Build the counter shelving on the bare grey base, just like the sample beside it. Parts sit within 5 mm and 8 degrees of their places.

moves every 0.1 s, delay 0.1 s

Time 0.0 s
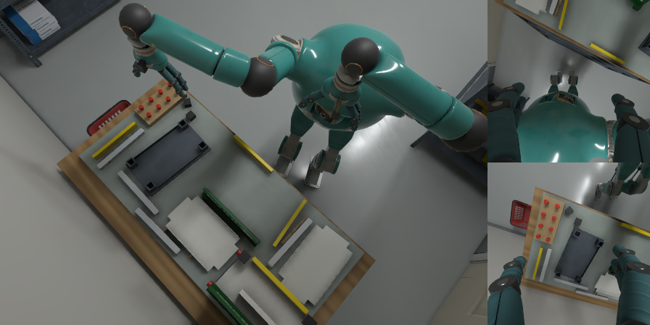C570 R443698383500600499593500463126t500425646i512574647m488574647e511663364 L559686352499600501407499537126t500575645i512426647m488426647e624656327

hold
R500497501 L500497501e498500498
R500489501e496499497 L501490502499500500500e494499496
R501481502499500500500e494496496 L501482502e493493496
R501475502e495489499 L500475502499500501500e494487499
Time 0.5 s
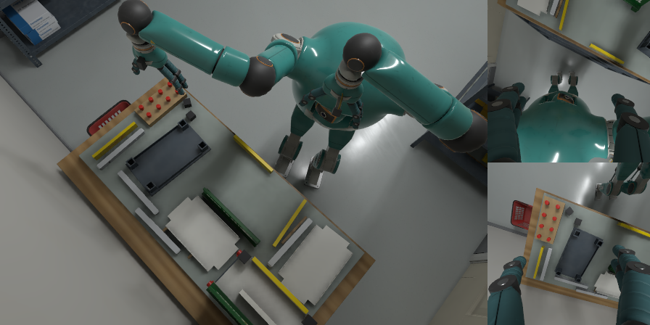C570 R443693384499600499593500463126t500425646i512574647m488574647e509662364 L560681353499600500407500537126t500575645i512426647m488426647e622655326

R501470502499500501500e496483503 L500470502e495483503
R501474502499500501500e497484504 L501474502e496483504
R500479501e498484504 L501479502e499483504
R500480500e499483506 L500480501499500500500e500482505
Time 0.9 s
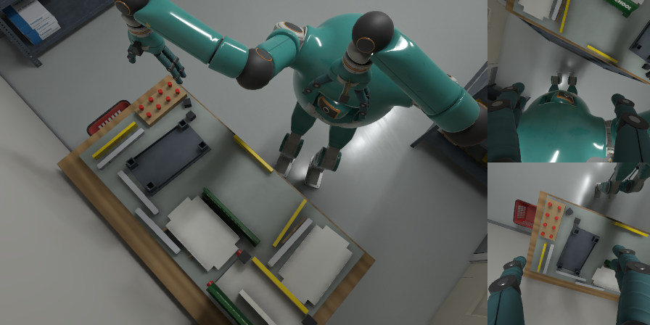C570 R443681385499600497593500463126t500425646i512574647m488574647e508655366 L560670354499600499407499537126t500575645i512426647m488426647e621647327

R500480500e500483507 L499480500e501482506
R500482500e500485507 L500482500e501484506
R499485498e500488508 L499484498501500500500e502486506
R498492496501500499500e500492507 L498491496502500499500e504490506
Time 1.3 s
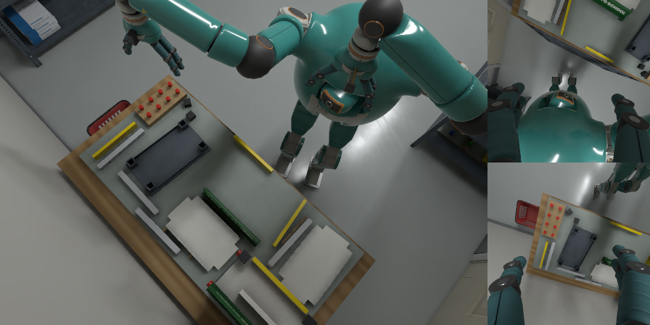C570 R443673385499600497593500463126t500425646i512574647m488574647e508648369 L560661354498600499407499537126t500575645i512426647m488426647e621640330

R498502495502500499500e498502502 L498500494502500499500
L498504495
R499502498 L499502498
hold
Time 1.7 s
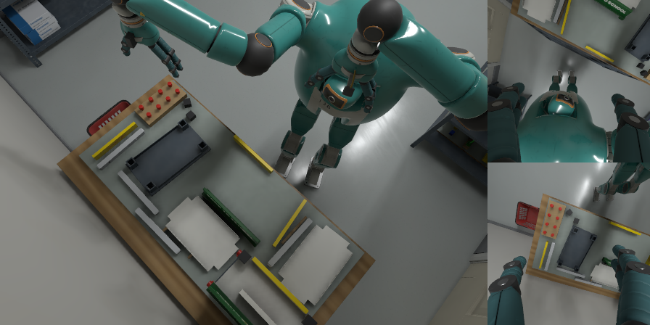C570 R443674383500600500593500463126t500425646i512574647m488574647e508649369 L559662352500600501407499537126t500575645i512426647m488426647e622639330

L501497502
R501498503501500500500t500504500i500496500m500496500
R498499506507501502500t500512500i500488500m500488500e504500498
R496500510513502505500e508501495
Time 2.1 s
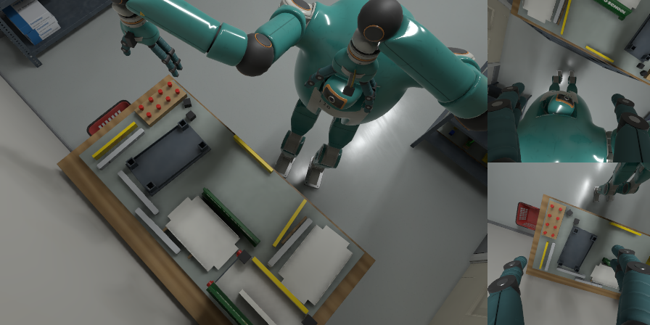C570 R442674385498600504593503463120t500431646i512568647m488568647e508649369 L559662353499600500407499537126t500575645i512426647m488426647e622638330

R495501515521502508500t500510499i500490499m500490499e513505491
R494498520529502510500t500507500i500489500m500489500e516508489
R496495520534502510500t500506500i500489500m500489500e513521484
R498492517535502509500t500506500i500488500m500488500e508535480 Le498503498
